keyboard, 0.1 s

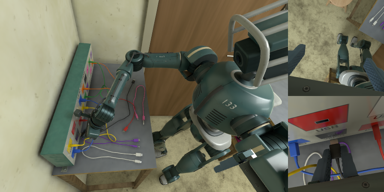R -181 675 291, -48 87 -5, -10 0 99, 19. L 229 296 14, 0 100 0, -34 0 94, 110. Base. Camera 740, 12 76 63, 99 -15 0

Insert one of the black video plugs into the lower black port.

R> a3 s1 x19
